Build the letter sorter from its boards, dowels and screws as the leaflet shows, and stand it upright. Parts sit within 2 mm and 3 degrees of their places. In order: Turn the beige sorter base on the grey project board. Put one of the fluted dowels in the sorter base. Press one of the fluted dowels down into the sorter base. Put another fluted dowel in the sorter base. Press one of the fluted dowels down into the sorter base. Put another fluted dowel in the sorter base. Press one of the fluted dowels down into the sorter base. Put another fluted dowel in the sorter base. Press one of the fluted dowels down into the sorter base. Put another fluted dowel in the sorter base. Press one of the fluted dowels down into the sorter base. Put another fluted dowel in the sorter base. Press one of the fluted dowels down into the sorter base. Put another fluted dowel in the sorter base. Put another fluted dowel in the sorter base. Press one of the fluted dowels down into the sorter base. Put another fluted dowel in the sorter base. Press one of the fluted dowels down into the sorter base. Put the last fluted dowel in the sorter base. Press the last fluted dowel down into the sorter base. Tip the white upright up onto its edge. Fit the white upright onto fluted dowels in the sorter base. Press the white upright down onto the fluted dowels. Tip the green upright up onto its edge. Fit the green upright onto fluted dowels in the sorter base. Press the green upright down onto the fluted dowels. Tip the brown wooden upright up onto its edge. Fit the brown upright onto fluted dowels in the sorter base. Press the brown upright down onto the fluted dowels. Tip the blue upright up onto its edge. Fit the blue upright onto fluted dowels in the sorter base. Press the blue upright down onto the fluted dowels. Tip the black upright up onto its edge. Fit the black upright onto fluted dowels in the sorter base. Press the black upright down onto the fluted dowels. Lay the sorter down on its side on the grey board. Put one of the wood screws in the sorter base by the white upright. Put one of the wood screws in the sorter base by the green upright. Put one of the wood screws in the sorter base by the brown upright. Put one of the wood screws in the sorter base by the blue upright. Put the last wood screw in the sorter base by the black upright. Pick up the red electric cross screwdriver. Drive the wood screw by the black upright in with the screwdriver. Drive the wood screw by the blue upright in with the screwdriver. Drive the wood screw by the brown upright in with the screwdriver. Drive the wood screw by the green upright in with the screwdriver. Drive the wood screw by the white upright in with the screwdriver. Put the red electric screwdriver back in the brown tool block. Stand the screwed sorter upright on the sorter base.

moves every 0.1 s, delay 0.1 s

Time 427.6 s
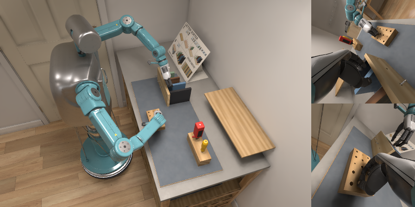C551 R498793449500600506509494599000t518537605i519553607m506544570e456730368 L518763509530595507476500597036t515478624i521428625m504427625e450692573

Ri500498499m500500497
Rm500500497
Rt500502499m500500497
Rm500501498
hold
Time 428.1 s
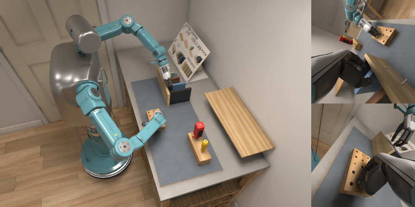C551 R498793449500600506509494599000t518537605i519553607m506544565e456730368 L518763509530595507476500597036t515478624i521428625m504427625e450692573

R500500500t500502500
R500499500499500499500i500498500
R500497500t500501500i500499500m500499501
R500493500m500499502
R500489499t500502499i500498499
R500489500m500500502
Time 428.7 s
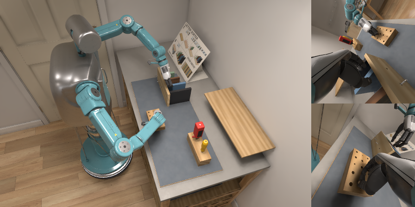C551 R498792449501600505509495599000t518537606i519553608m506544566e456730367 L518763509530595507476500597036t515478624i521428625m504427625e450692573

R500491500
R500494500
hold
R500499500
hold
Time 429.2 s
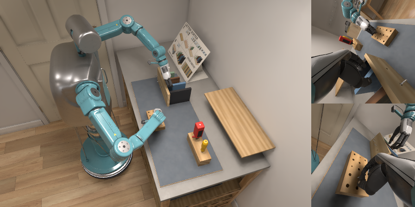C551 R498788449501600505509495599000t518537606i519553608m507544568e456728367 L518763509530595507476500597036t515478624i521428625m504427625e450692573

hold
R500496500
R500492500
R500488501500499499500
R500486504499498497500
R500487510498496493500e506495502
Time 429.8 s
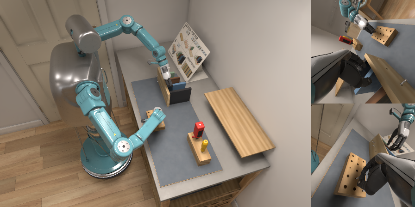C551 R498784449502600505508495600000t518538606i519553607m507544568e456727366 L518763509530595507476500597036t515478624i521428625m504427625e450692573

R499489515497493489500 Le500495498
R498492519496491487500
R498494520496490485500
R498495521496490484500
R499495521496490484500
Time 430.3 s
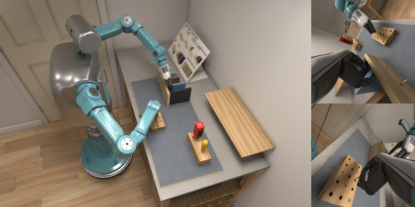C551 R498779458524597500493502600000t518538606i519553607m507544568e460727369 L518763509530595507476500597036t515478624i521428625m504427625e450691573

R499495521495490484500
R498496521495491485500
R498498520496491485500
R498500520496490484500
R498501520496490484500
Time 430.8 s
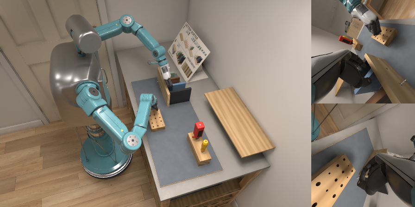C551 R499777469551586499478514597000t518538606i519553607m507544568e465732377 L518763509530595507476500597036t515478624i521428625m504427625e450691573

R499501520495490484500
R499501520495490484500
R499501520496490484500
R498502520496490485500
R498502520495490485500
